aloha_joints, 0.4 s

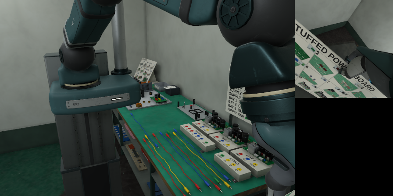R joints -13 52 56 51 0, 726 176 1304, -27 -6 -96, 93 22 -28, 0, tips 15 37 124, 22 49 125, 4 50 124. Torso joints 946. Base. Camera 851 -20 1527, -89 30 -33, 33 94 -3
[-0.235, 0.903, 0.985, 0.893, 0.008, 0.00, 0.015, 0.037, 0.124, 0.022, 0.049, 0.125, 0.004, 0.050, 0.124, 0.946, 0.000, 0.000, 0.000]

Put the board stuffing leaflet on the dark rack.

[-0.235, 0.902, 0.983, 0.896, 0.007, 0.00, 0.017, 0.062, 0.114, 0.019, 0.031, 0.116, 0.005, 0.043, 0.119, 0.946, 0.000, 0.000, 0.000]
